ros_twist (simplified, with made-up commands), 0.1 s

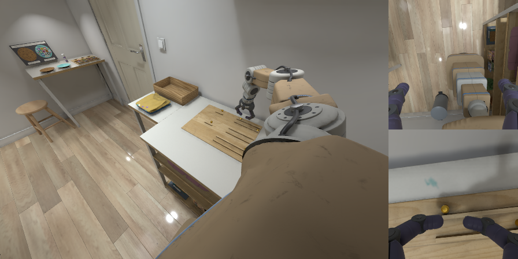R 245 -775 43, 0 -25 -97, -99 12 -3, 25, tips 0 -21 130, 0 20 131. L 384 142 410, 0 0 -100, 0 -100 0, 126, tips 0 75 146, 0 -74 147. Base. Head -50 45. Camera 72 -66 583, 45 -54 -71, -77 -64 0

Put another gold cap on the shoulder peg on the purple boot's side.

right_twist: {linear: {x: 0.037, y: -0.011, z: -0.028}, angular: {x: -0.05, y: 0.11, z: 0.46}}
right_gripper: {position: 0.024}
right_thumb: {thumb_x: 0.000, thumb_y: 0.000, thumb_z: 0.000}
right_index: {index_x: 0.000, index_y: 0.000, index_z: 0.000}
left_twist: {linear: {x: 0.000, y: 0.000, z: 0.000}, angular: {x: 0.00, y: 0.00, z: 0.00}}
left_gripper: {position: 0.126}
left_thumb: {thumb_x: 0.000, thumb_y: 0.000, thumb_z: 0.000}
left_index: {index_x: 0.000, index_y: 0.000, index_z: 0.000}
cmd_vel: {linear: {x: 0.000, y: 0.000}, angular: {z: 0.00}}
head: {pan: 0.00, tilt: 0.00}
